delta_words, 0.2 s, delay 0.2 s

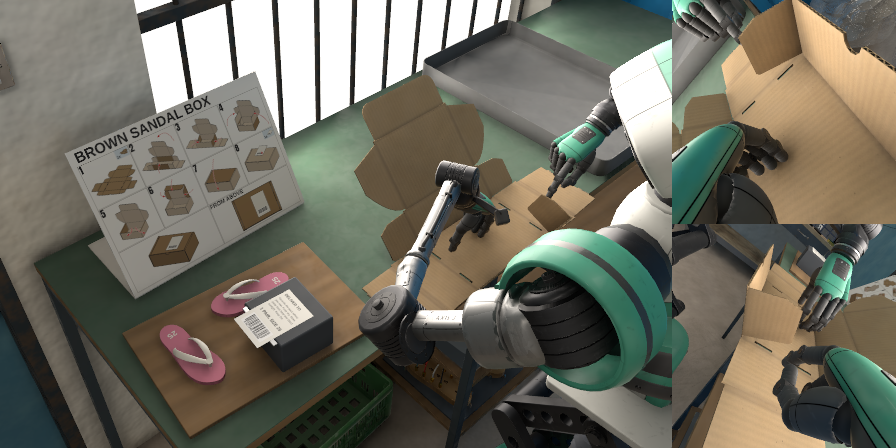R 505 1010 1193, -16 98 -10, -83 -18 -53, 0, tips 33 78 94, 29 110 122, 6 40 64, -10 37 59, -22 38 55. L 275 1023 1042, -17 98 -1, -73 -14 -67, 70, tips 15 -4 124, 21 -89 125, 4 -89 125, -12 -90 122, -27 -91 108. Base. Camera 1867, 0 69 73, 100 -1 0

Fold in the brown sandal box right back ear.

R right 13 down 3 away 22 tipnear 3 cw 6 tipleft 4t500500500i500501499m500500500r500500500l500499501 L down 11 near 4 tipnear 2 tipleft 1 open 1t500500500i502499501m500500500r500501500l500500500 B500500500
